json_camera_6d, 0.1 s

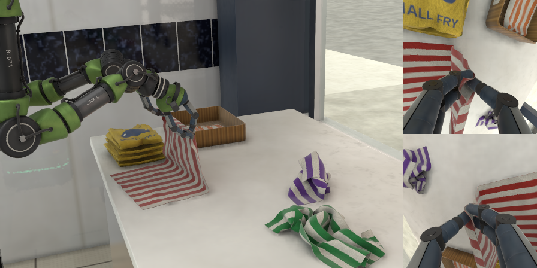R -36 -6 1484, 42 82 39, -87 48 -7, 0, tips 0 -5 146, 12 3 146, -12 6 147. L -133 -78 1727, 40 81 43, 79 -55 28, 0, tips 0 3 145, 12 -4 146, -12 -4 148. Base. Camera 644, -5 -95 -30
{"right": {"position": [-0.036, -0.006, 1.484], "rotation": [0.246, 0.307, -0.919, -0.872, 0.485, -0.072], "gripper": 0.000, "thumb": [0.000, -0.005, 0.146], "index": [0.012, 0.003, 0.146], "middle": [-0.012, 0.006, 0.147]}, "left": {"position": [-0.133, -0.078, 1.727], "rotation": [-0.466, -0.224, 0.856, 0.787, -0.547, 0.285], "gripper": 0.000, "thumb": [0.000, 0.003, 0.145], "index": [0.012, -0.004, 0.146], "middle": [-0.012, -0.004, 0.148]}, "base": [0.000, 0.000, 0.000]}

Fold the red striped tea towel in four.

{"right": {"position": [0.001, -0.011, 1.497], "rotation": [0.245, 0.310, -0.919, -0.896, 0.434, -0.092], "gripper": 0.000, "thumb": [0.000, 0.020, 0.130], "index": [0.012, -0.016, 0.136], "middle": [-0.012, -0.015, 0.136]}, "left": {"position": [-0.096, -0.084, 1.740], "rotation": [-0.459, -0.224, 0.860, 0.814, -0.494, 0.306], "gripper": 0.000, "thumb": [0.000, -0.022, 0.130], "index": [0.012, 0.014, 0.137], "middle": [-0.012, 0.018, 0.136]}, "base": [0.000, 0.000, 0.000]}
